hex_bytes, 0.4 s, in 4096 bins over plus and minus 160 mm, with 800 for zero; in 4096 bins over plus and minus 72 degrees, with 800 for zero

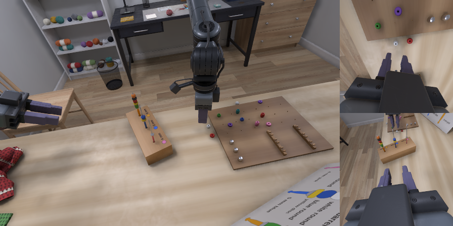R -360 321 348, 83 52 19, 22 0 -98, 30. L 68 445 421, 0 100 0, -16 0 -99, 27. Base. Camera 512, -7 70 71, 99 10 0

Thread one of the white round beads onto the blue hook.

800800800800800800ACF8AF7CA8E18067FA7A9B78800800800
